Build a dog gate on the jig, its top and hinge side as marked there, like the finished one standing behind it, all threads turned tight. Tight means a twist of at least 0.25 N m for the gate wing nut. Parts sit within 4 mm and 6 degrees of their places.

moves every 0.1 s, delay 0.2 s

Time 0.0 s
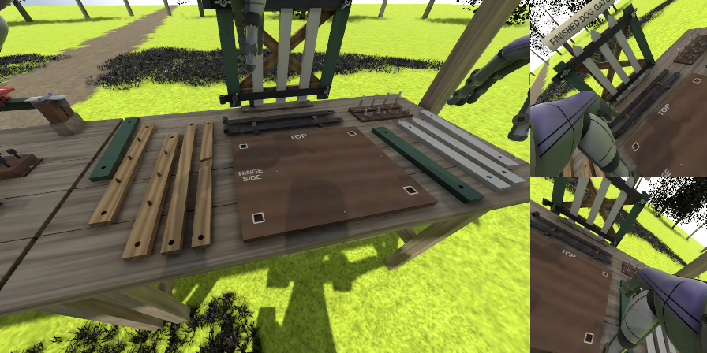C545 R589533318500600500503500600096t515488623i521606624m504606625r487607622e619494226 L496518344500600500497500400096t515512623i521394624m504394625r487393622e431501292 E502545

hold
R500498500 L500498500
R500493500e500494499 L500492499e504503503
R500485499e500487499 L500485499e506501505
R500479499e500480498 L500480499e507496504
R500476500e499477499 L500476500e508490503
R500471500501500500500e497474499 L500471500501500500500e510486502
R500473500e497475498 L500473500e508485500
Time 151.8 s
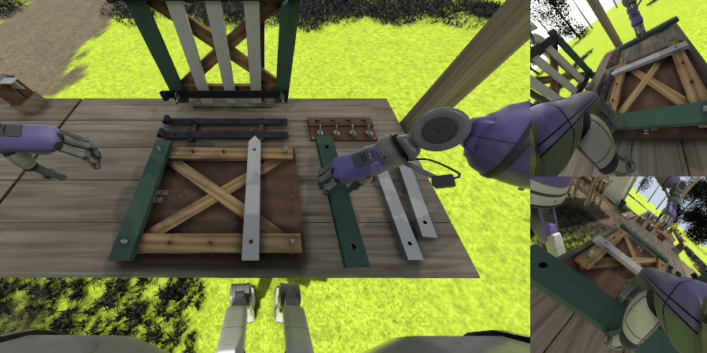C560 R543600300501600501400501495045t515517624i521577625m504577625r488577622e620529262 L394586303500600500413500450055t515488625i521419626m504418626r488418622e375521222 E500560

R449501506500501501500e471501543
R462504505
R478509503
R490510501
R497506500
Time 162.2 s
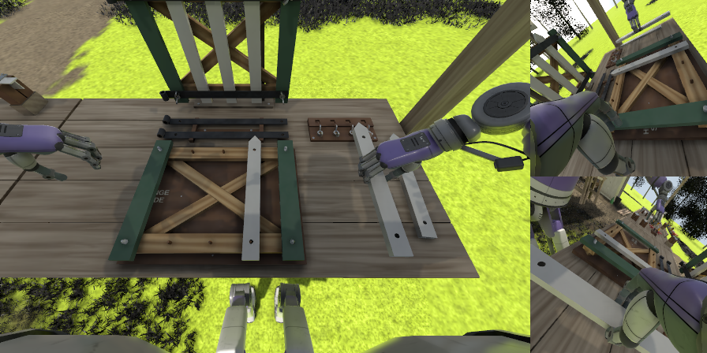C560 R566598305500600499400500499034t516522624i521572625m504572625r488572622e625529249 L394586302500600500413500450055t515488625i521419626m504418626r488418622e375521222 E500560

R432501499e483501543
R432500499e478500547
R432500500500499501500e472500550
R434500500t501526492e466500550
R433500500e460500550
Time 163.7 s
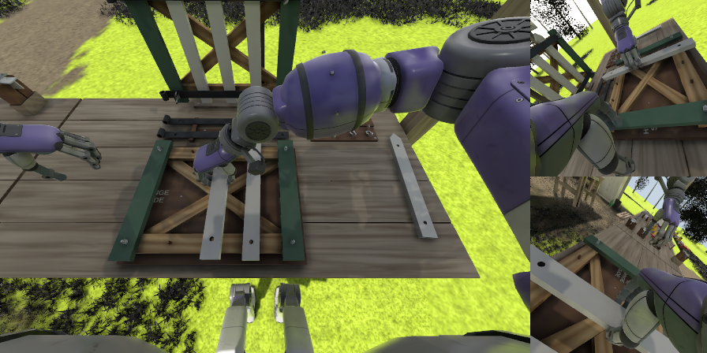C560 R469602303500600500400500497034t516522624i521572625m504572625r487572622e565534305 L394585302500600500413500450055t515488625i521419626m504418626r488418622e376521222 E500560

R499508501500500500500
hold
Rt500524493
hold
hold
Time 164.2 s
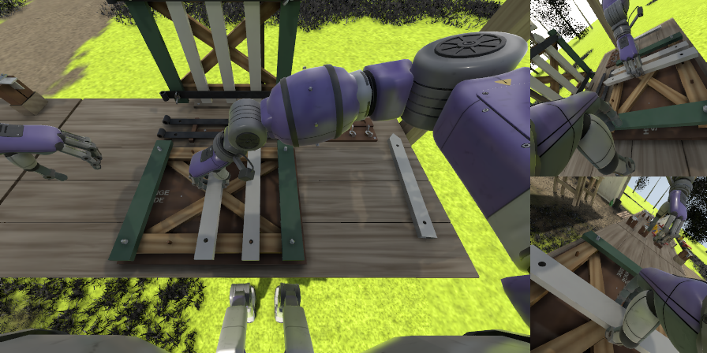C560 R467606304500600500400500497034t516522624i521572625m504572625r487572622e562536305 L394586302500600500413500450055t515488625i521419626m504418626r488418622e375521222 E500560

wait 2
R501501500
R501503500
R501505500499501501500
R501505501
R501505501
R500505500
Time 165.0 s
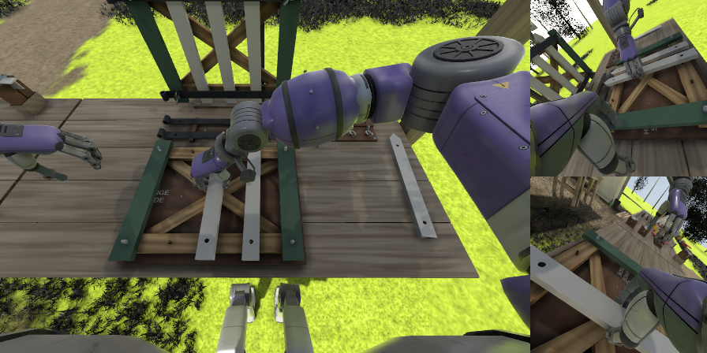C560 R468608304499600499400499498034t515522624i521572625m504572625r487572622e563537305 L394586302500600500413500450055t515488625i521419626m504418626r488418622e375521222 E500560

R500506500
R500506500t500523494i500487497
R500506500
R500505500
R500503500
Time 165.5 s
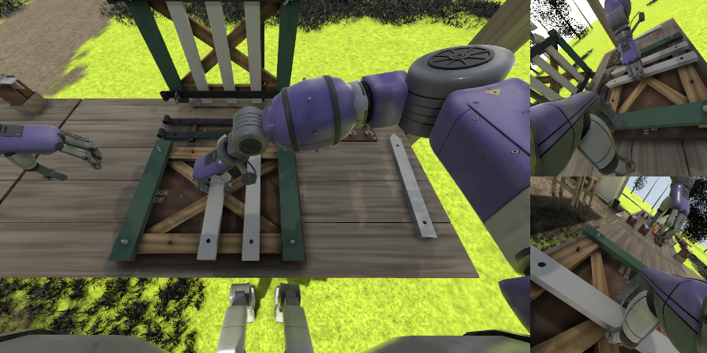C560 R468611304499600499400499498035t515522624i521572625m504572625r487572622e563539305 L394586302500600500413500450055t515488625i521419626m504418626r488418622e375521222 E500560

R500501500
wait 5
R500500500t500512498i500493499m501497500r500498500
Rt500499500i500499500m500499500r500499500
Ri500501500m500501500r500501500
Rt500499500i500502500m500502500r500502500
Rt500499500i500502500m500503500r500503500
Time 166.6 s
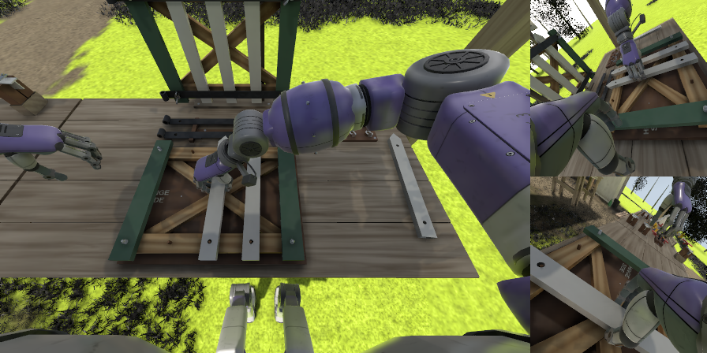C560 R468612304499600499400499498038t516520625i521573626m504573625r487572622e562540305 L394586302500600500413500450055t515488625i521419626m504418626r488418622e375521222 E500560

Rt500498500i500503500m500503500r500503500
Rt500493500i500506500m500506500r500506500
Rt500495500m500504500
Rr500504500
Rm500501500
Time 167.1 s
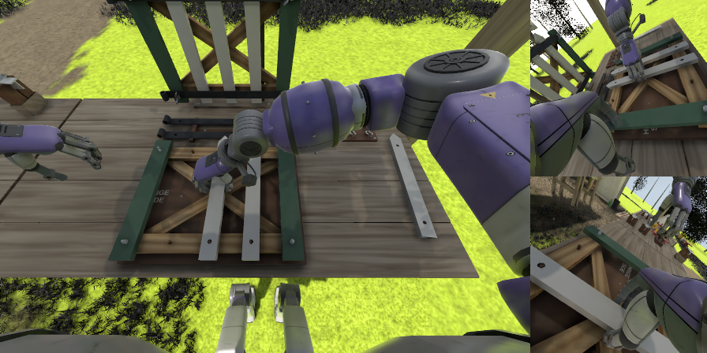C560 R468612304499600499400499498050t516514625i521579626m504579625r487579622e563540305 L394586302500600500413500450055t515488625i521419626m504418626r488418622e375521222 E500560

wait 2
R500494500t499500500
R500482500
R509472501
R524468503e526476497
R541474504500501500500e541478491
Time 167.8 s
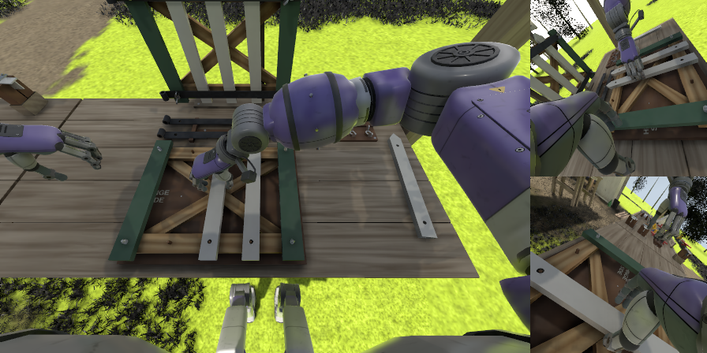C560 R469605304499600499400499498051t515514625i521580626m504580625r487580622e565536305 L394586302500600500413501450055t515488625i521419626m504418626r488418622e376521222 E500560

R554487505e552487484
R563498506499501500500e557495476
R565501506499501499500e555497471
R564500507500502499500e552497466
R564501506e549500462
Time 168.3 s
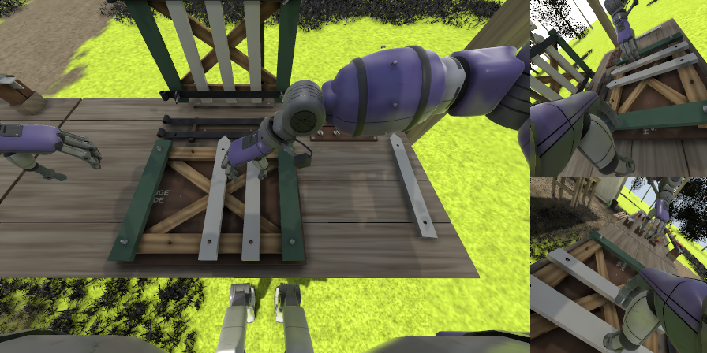C560 R497598307499600499400499499051t515514625i521580626m504580625r487580622e591529295 L394585302500600500413501450055t515488625i521419626m504418626r488418622e375521222 E500560

R565501507500501500500e546500458
R564502507500501499500e539501458
R565501507500502499500e534501457
R564501506e528500459
R564501506500501499500e522500462
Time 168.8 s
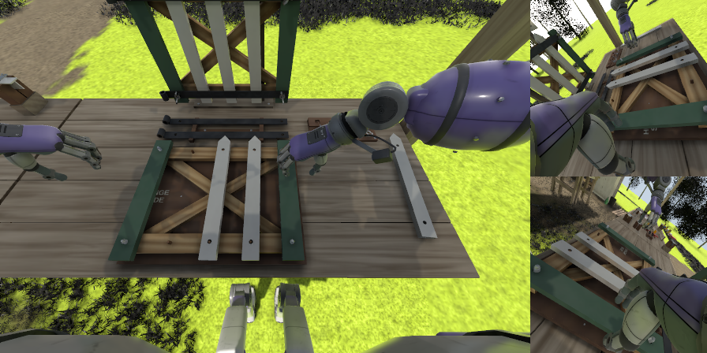C560 R534598311499600500400499503051t515514625i521580626m504580625r487580622e614529273 L394586302501600500413501450055t515488625i521419626m504418626r488418622e375521222 E500560

R565501507500502499500e518499464
R564501507
R564501507500501499500
R563501507500501499500
R564501507500501499500
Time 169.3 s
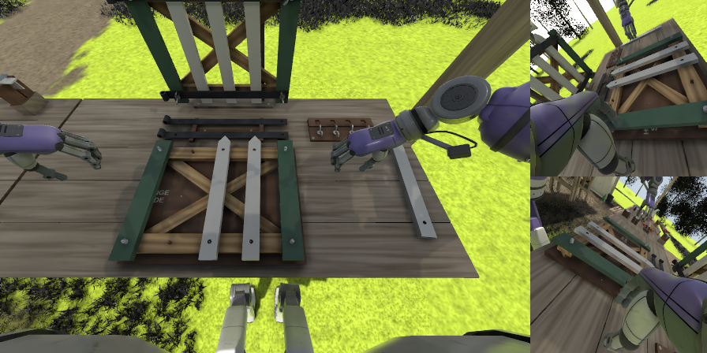C560 R565599314499600500400499505051t515514625i521580626m504580625r487580622e623530255 L394586302500600500413500450055t515488625i521419626m504418626r488418622e375521222 E500560

R565501506500502499500
R563501506
R563501506500501499500
R563501507500501499500e498499509
R556510506
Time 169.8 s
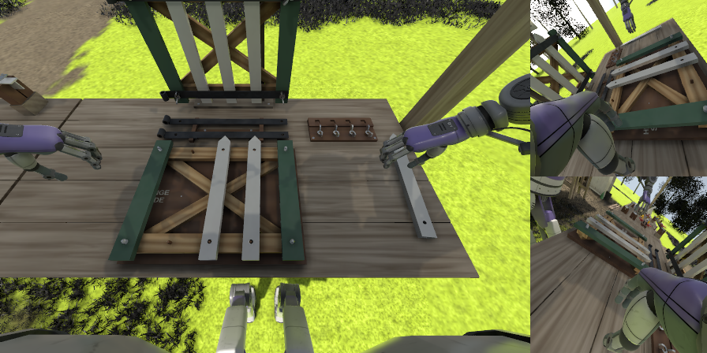C560 R598599317499600500400499508051t515514625i521580626m504580625r487580622e625530250 L394586302500600500413500450055t515488625i521419626m504418626r488418622e375521222 E500560

R541524505500501499500
R524535503
R510537502
R502531501
R500525500
